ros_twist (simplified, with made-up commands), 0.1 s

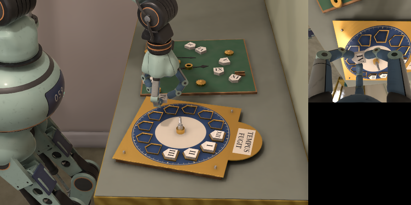R 418 -138 70, 0 1 -100, 79 -61 -1, 27, tips 0 -23 132, 19 10 132, -18 10 132. Base. Camera 597 -1147 781, -16 80 -57, 99 16 -5

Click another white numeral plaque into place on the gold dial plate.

twist: {linear: {x: -0.006, y: -0.235, z: 0.003}, angular: {x: -0.04, y: 0.05, z: -0.31}}
gripper: {position: 0.012}
thumb: {thumb_x: 0.000, thumb_y: 0.000, thumb_z: 0.000}
index: {index_x: 0.000, index_y: 0.000, index_z: 0.000}
middle: {middle_x: 0.000, middle_y: 0.000, middle_z: 0.000}
cmd_vel: {linear: {x: 0.000, y: 0.000}, angular: {z: 0.00}}
